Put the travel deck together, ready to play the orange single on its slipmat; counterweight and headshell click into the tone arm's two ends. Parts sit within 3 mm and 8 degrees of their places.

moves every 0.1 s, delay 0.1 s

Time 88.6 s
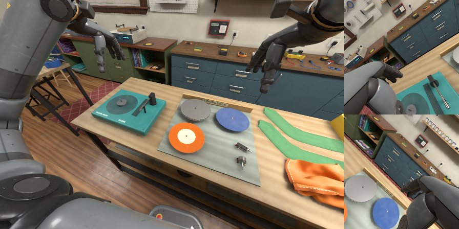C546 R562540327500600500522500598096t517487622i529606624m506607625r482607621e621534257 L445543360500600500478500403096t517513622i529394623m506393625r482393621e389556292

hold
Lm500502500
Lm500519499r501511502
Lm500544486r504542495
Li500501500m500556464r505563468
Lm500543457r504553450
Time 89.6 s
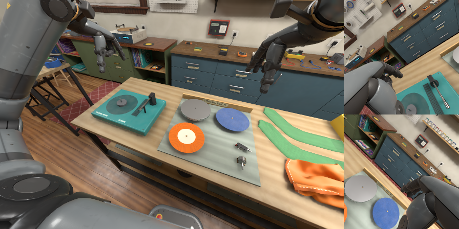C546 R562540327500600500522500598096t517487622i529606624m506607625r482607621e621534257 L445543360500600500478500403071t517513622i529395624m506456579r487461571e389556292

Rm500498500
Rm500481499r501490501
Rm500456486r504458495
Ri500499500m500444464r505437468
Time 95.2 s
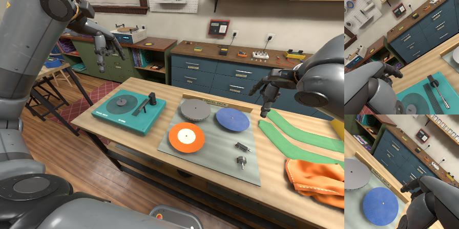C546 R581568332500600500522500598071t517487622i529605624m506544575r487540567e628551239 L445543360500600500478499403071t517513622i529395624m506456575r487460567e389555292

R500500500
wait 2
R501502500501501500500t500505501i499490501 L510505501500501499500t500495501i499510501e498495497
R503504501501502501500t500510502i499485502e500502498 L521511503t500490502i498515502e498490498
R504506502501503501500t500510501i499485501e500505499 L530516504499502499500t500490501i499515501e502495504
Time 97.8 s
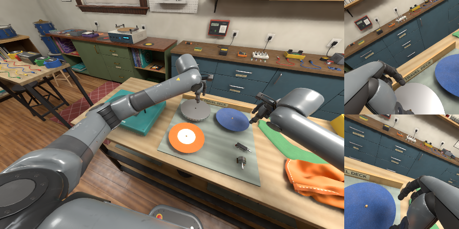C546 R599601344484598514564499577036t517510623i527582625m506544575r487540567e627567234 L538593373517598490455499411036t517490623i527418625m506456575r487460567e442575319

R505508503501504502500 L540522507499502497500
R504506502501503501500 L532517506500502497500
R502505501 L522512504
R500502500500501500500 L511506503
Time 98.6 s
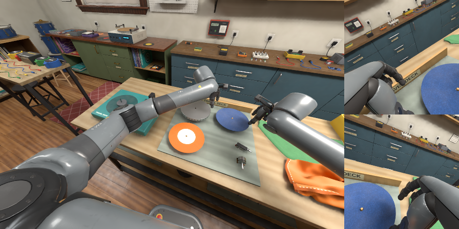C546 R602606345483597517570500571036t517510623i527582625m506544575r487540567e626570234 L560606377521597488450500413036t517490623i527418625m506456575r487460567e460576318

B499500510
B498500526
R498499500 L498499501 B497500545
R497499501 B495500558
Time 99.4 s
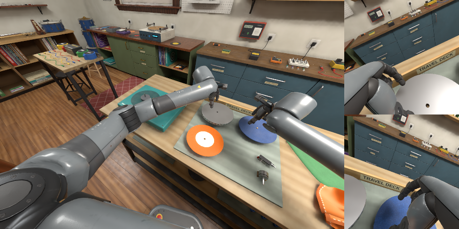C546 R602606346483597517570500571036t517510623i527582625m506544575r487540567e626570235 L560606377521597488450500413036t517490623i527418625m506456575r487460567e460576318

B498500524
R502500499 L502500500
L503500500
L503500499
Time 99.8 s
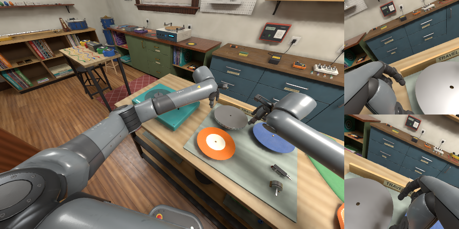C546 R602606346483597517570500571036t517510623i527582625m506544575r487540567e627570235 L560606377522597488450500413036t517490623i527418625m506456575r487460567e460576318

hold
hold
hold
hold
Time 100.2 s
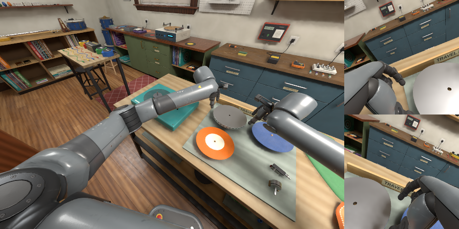C546 R602606346483597517570500571036t517510623i527582625m506544575r487540567e626570235 L560606377521597488450500413036t517490623i527418625m506456575r487460567e460576318

hold
R501509500 L500509499
R501518501 L500518499
R501524501 L501524499
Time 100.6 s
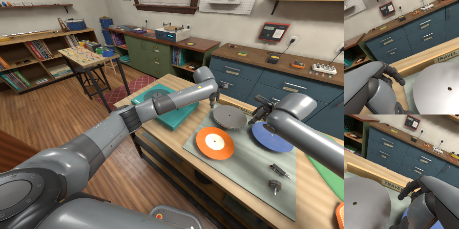C546 R602607346483597517570500571036t517510623i527582625m506544575r487540567e626571235 L560607377521597488450500413036t517490623i527418625m506456575r487460567e460577318

R502525501499499500500 L502525500
R502523501 L502523500
R500519501500500500500 L501518499
R498511502 L502511498
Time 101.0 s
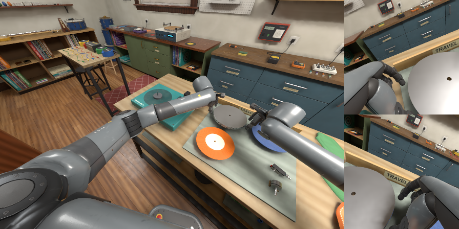C546 R603618346483597515569501572036t517510623i527582625m506544575r487540567e625575234 L561618377521597488450500413036t517490623i527418625m506456575r487460567e460581316

R496505502 L503505498
R495502503 L504501497
R494500504 L505500496
R494499505 L506499495
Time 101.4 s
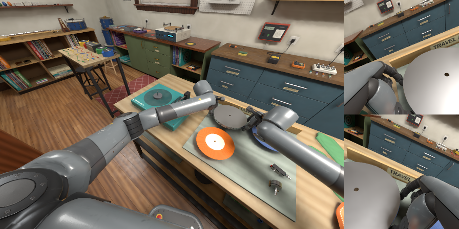C546 R601621347483597516570501572036t517510623i527582625m506544575r487540567e624577235 L562621376521597488450500413036t517490623i527418625m506456575r487460567e461582315

R495500504 L506499495
L505499496
hold
R497499501 L504499496
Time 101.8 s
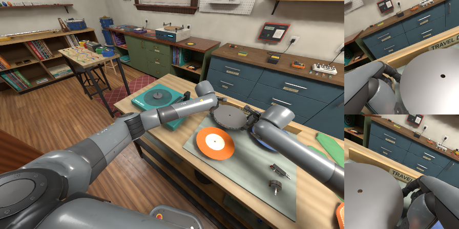C546 R600621348483597516570501572037t515510623i527582625m506544575r487540567e623578237 L564621375521597488451500413036t515490623i527418625m506456575r487460567e462582315

Rt503501501
R496498501t504501501 Lt503500500i500501500
R495494502 L505495495t503500501
R495490503t505502500i500499500 L506490495t504500501
R495485503t503500500 L506484495
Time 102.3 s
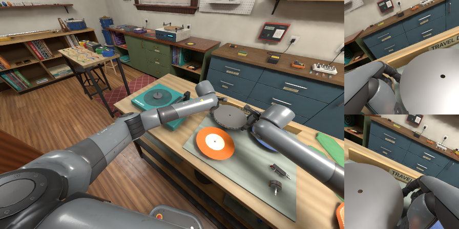C546 R600621348483597515570501571037t515510624i527583625m506544575r487540567e623578237 L564621375521597488451500413036t515490623i527417625m506456575r487460567e462582315

R494480503m500500499r500500499 L505480494t504500500i500502500
R489475504t503500500e502491508 L500475495t503500500m500500499r500500499
R484471506501498501500t503500500m500500498 L494471498500500499500t502500500
R474468512501496500500 L483469502499499499500e484489507
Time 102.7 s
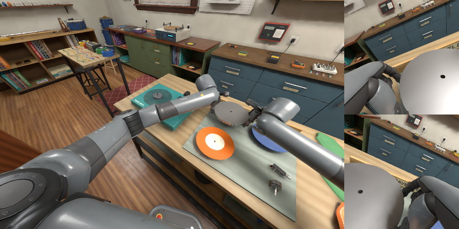C546 R599613349483597515570501571037t513510623i527583625m506544574r487540566e624575238 L562612375521597488452500413037t515490624i527418625m506456574r487460566e462580316

R465467517501495500500 L473468505499498499500i500501500m500500499r500500499
R459468519501495501500 L467468506500498499500
R458469519501495501500 L465469507500498499500
R457473519501494500500 L464473507500498500500
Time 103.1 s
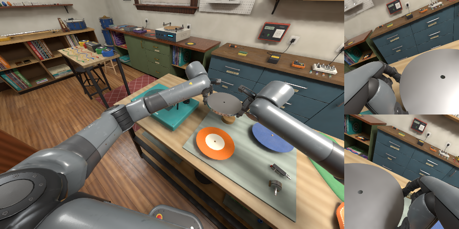C546 R586600356482597515566501575037t513509623i527583625m506544573r487540566e621574249 L548600380522597489457500410037t514490624i527417625m506456573r487460565e452577319

R456476520501494500500 L463476508500497500500
R455481521501494501500 L462481509500497499500
R453485521501494501500e478494536 L460486509500497499500
R451490522500494501500 L458490510500497500500
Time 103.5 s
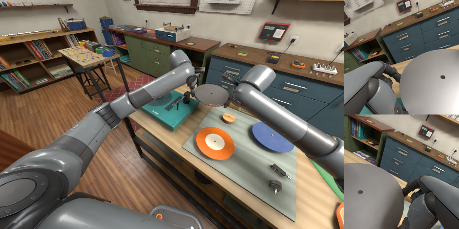C546 R569592364481597514561501579037t513509623i527583625m506544573r487540566e614574264 L530591385523597491463500407037t514490624i527417625m506456573r487460565e440575319

R450492522501494501500 L457493510499497500500e472496495
R450495522501494500500 L457496510499497499500e472497493
R451496522501494500500 L458496511500497499500e474498492
R451497522501494501500 L458497511500497500500
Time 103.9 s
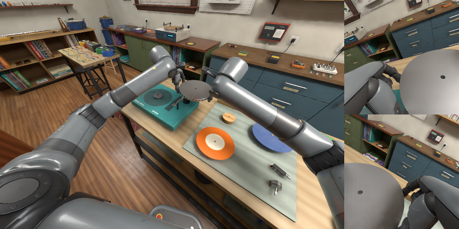C546 R552590372481597512556501583038t513509623i527583625m506544573r487540566e603572278 L512590391523597492469499405037t514490624i527417625m506456573r487460565e428574316

R451497522501494501500 L459497511500497500500
R451496522501494501500 L459498511501497500500
R451496521501494501500 L459498510500497499500
R450498521502494501500e463488520 L458498511500496499500
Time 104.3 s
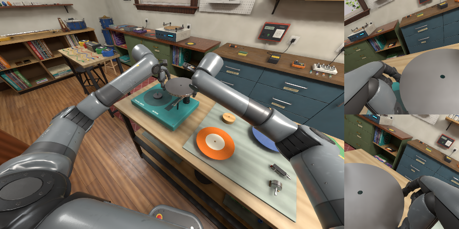C546 R531590383480597510549501587038t512509623i527583625m506544573r487540566e589569288 L489590398523597494477500403037t514490624i527417625m506456573r487460565e418573312

R449499522502494501500 L457500511501496500500
R450502522501494501500 L458504511501497500500
R451507521501494501500 L460508511500497499500
R456515518501495501500 L466516510500497499500
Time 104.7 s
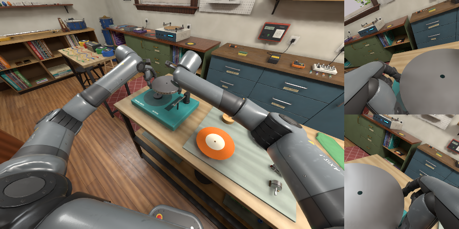C546 R514592391479597509543501590038t512509623i527582625m506544573r487540566e572565296 L471591403523597496483500401037t514490624i527417625m506456573r487460565e410573308

R462521515501496501500 L472522508500498500500
R472519511502496501500 L482520506
R480513506 L491514503501500500500
R488505502 L499506500
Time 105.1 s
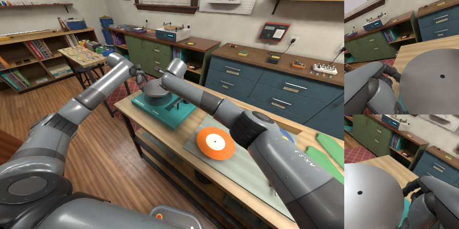C546 R499602398479597508537501593038t512508623i527583625m506544573r487540566e557564298 L456601408524597496489499401037t515490624i527417625m506456573r487460565e407574305

hold
hold
R494497499
R493498499500499501500 L504498497
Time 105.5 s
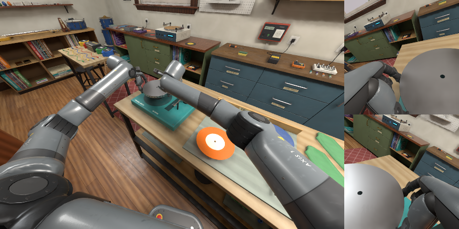C546 R498603399478597509537500593038t512508623i527583625m506544573r487540566e554565298 L455602409523597497489500401037t515490624i527417625m506456573r487460565e406575304

R493497499 Le498497500
hold
hold
hold
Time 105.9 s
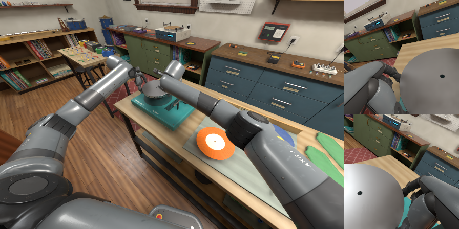C546 R498603399478597508537500593038t512508623i527583625m506544573r487540566e554565298 L455602408523597497489500401037t515490624i527416625m506456573r487460565e406574304

R495499498 L507499498500502499500
R495501498499499500500 L507502497499502499500
R495502498 L507503496
R495501498 L506504497499501499500
R495502498500499501500 L506504497
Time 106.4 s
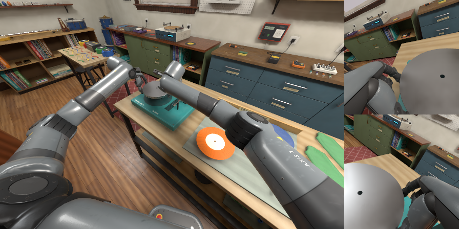C546 R498604398479597507537501593038t512508623i527583625m506544573r487540566e553565297 L455604408523597496489498401037t515490624i527416625m506456573r487460565e406575304

R495502499 L506503498
R495503499 L506503498
R495503499 L506503498
R495503499 L506503498
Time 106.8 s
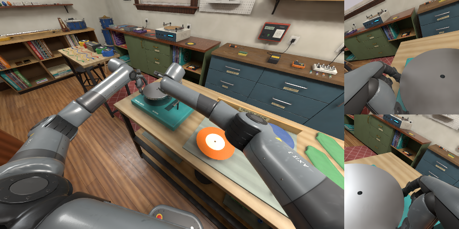C546 R498606398478597506536502593038t512508623i527583625m506544573r487540566e553566297 L455606408524597495490498401037t515490624i527416625m506456573r487460565e406576304

R494502499 L506502498
R494502498 L506503497
R494502498 L506503497
R494503499e498498500 L506503498
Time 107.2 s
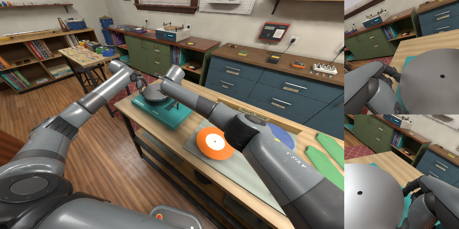C546 R498609398479597507536502593038t512508623i527583625m506544573r487540566e553567297 L455608408524597495490498401037t515490624i527416625m506456573r487460565e406577303

R494503499 L505503498
R495502499 L506503498
R495502498 L506503498
R494502498 L506503498
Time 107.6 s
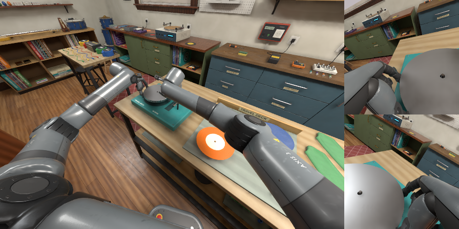C546 R498611398479597507536502593038t512508623i527583625m506544573r487540566e553567297 L455611408524597495490498401037t515490624i527416625m506456573r487460565e407578303

R494502499 L505503497
R494502499 L505503498
R494501499
hold
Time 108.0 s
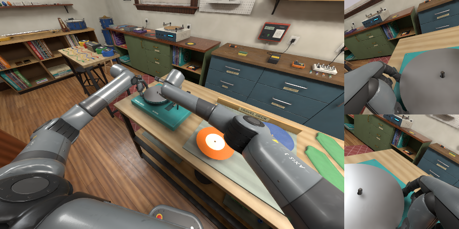C546 R498613398478597507536502593038t512508623i527583625m506544573r487540566e553568297 L455613408524597495490498401037t515490624i527416625m506456573r487460565e407578303

hold
R500500500500500500500 L500500500500500500500
hold
Ri500498500r500500499 L501500500
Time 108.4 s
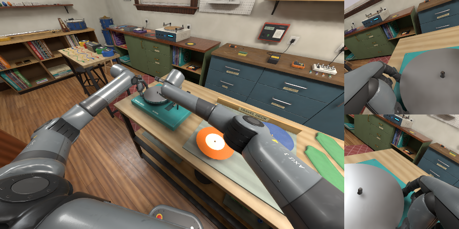C546 R498613398478597506536502593038t513509623i527583625m506544573r487540566e553568297 L455613408524597495490497401037t515490624i527417625m506456573r487460565e407578303

R498500500
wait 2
R501499499i500499500 L499499500
R504498498t503500500i500501500m500500501r500500501 L495498501t501501500i500499500r500500501
R506493499t502499500i500503500m500500502r500500502 L494493501t500502500i500498500m500500501
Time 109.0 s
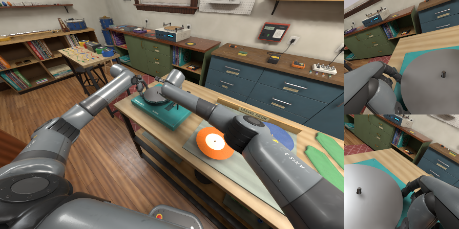C546 R499613398479597506536502593038t515508623i527582625m506544573r487540565e553568297 L454613408524597495490497401037t516491624i527417625m506456573r487460565e407578303

R506487499t501498500i500504500 L495487500t500503500i500497500m500500502
R505480498t501498500 L499480499r500500501
R506474497 L504473498m500500501
R515467493500501499500 L515467495500501500500i500499500
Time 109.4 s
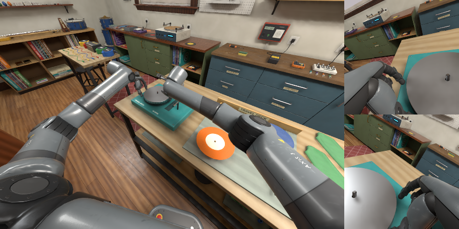C546 R501608398478597506536502593041t516507623i527585625m506544575r487540567e557567297 L452608409524597495490498401041t517493624i527415625m506456575r487460566e406576304

R525463489 L526463492500502501500
R534467486500501499500e536493497 L535466488
R540474483500502499500e540497493 L542472487501502501500
R544482481499502499500e541502489 L546482486501503501500
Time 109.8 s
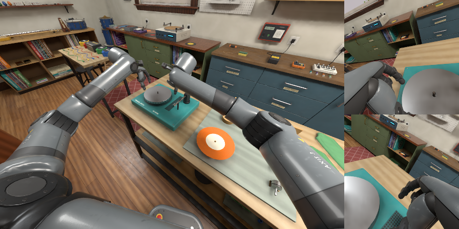C546 R511593394480598507538501593042t517506623i527586625m506544575r487540567e569564297 L462593406523597495488498401042t516494624i527414625m506456575r487460567e408572307

R546490481499502499500e540505486 L547490485501502501500
R548496480499502499500e541506482 L549495484501502501500
R548499480499502499500 L550498484500503502500
R548501480499502498500 L550500485500503501500
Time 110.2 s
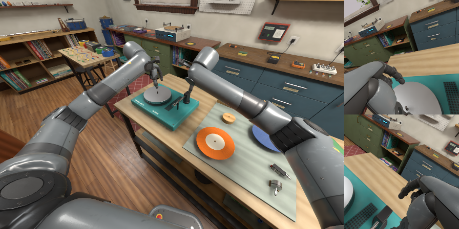C546 R531587386481598508541500591042t517506623i527586625m506544575r487540567e587566291 L483587399521598496485499401042t516494624i527414625m506456575r487460567e415572311

R548501480499502498500 L550500485501503501500
R547501480499502499500 L549500484501502501500
R548500480499502499500 L549500484501502501500
R548500480499502498500e530498471 L549500485501503501500e528497510
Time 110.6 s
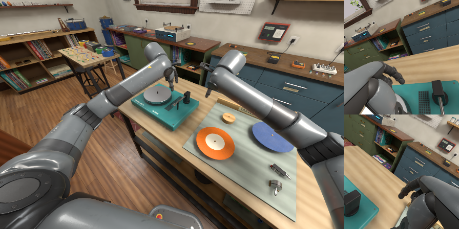C546 R552588377483598508544500590042t517506623i527586625m506544575r487540567e602569280 L505587392519598496481500402042t516494624i527414625m506456575r487460567e426573316

R547500480500502498500 L549500485501503501500e529495509
R547501480500502499500 L549501484501502501500
R547502480499502499500 L549502484501502501500
R547505481499502499500 L550505484501503501500
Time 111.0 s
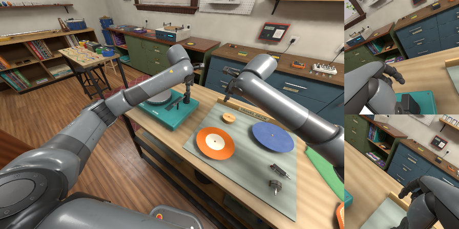C546 R573588368485599509547499588042t517506623i527586625m506544575r487540567e614568267 L527588386517599497477501403042t516494624i527414625m506456575r487460567e439572320

R546509481500502498500 L548509485501503501500
R544514481500502498500 L547514485501502501500
R543517482499502499500 L546517485501502501500
R543521483499502499500e512495468 L545521486501502500500e533499496
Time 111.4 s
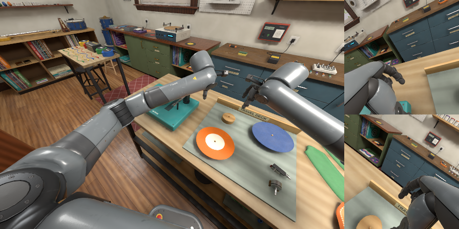C546 R594592360488599509549498587042t517506623i527586625m506544575r487540567e622568252 L548592379515599497473501404042t516494624i527414625m506456575r487460567e455572321

R541524484500502499500 L542524487501502500500
R539525484500502499500 L539526488501502501500
R535522486 L536524489501502501500
R526517489500501499500 L528518491
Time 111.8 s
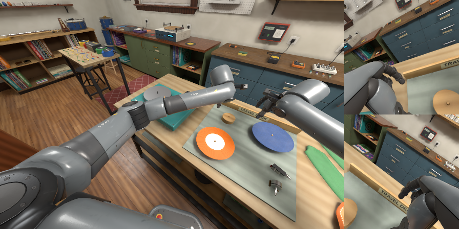C546 R613602353489599509552498585042t517506623i527586625m506544575r487540567e626566239 L567602373513599498470502405042t516494624i527414625m506456575r487460567e470572318

R518512493 L519512494
R508506497 L508505497
R501502499 L501501499500501499500
hold
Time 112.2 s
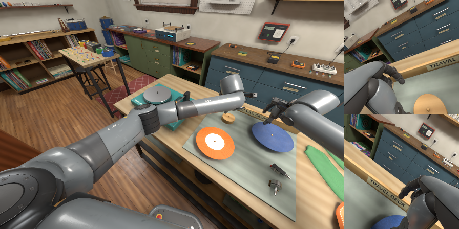C546 R621608349490599509553498585042t517506623i527586625m506544575r487540567e627566233 L576608370513599498469502405042t516494624i527414625m506456575r487460567e478572315

hold
B500500499
B498500489
B494500471
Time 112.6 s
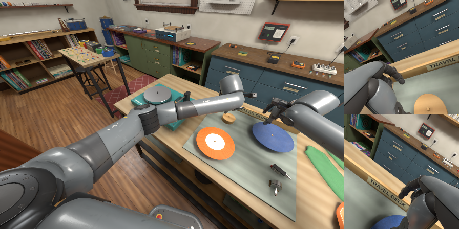C546 R621608349490599509553498585042t517506623i527586625m506544575r487540567e627566233 L576608370513599498468502405042t516494624i527414625m506456575r487460567e478572315

R501499498500501500500 L501499498 B490500453
L503498496 B487501443
R502499496 B488501445
B490500457
